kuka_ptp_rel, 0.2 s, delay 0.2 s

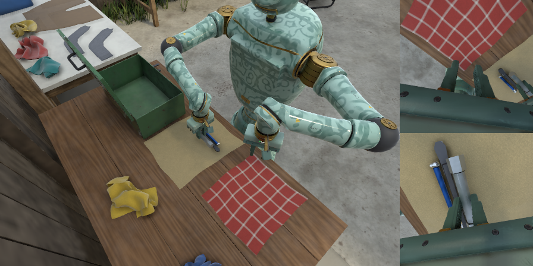R joints 99 6 -100 87 -120 95 -36, 471 33 56, 0 0 -100, 100 -1 0, 18. L joints 113 65 -90 118 141 -121 125, 434 303 198, -2 1 -100, 50 -87 -2, 28. Torso joints 257. Base. Camera 826 497 863, -36 -47 -81, -78 62 -2

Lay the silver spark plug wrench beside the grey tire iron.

R: PTP_REL {A1 0.07, A2 -0.12, A3 -0.16, A4 -0.05, A5 -0.12, A6 0.07, A7 0.09}
R: GRIP(0.2)
L: PTP_REL {A1 -0.02, A2 -0.05, A3 -0.01, A4 -0.06, A5 -0.01, A6 0.00, A7 -0.01}
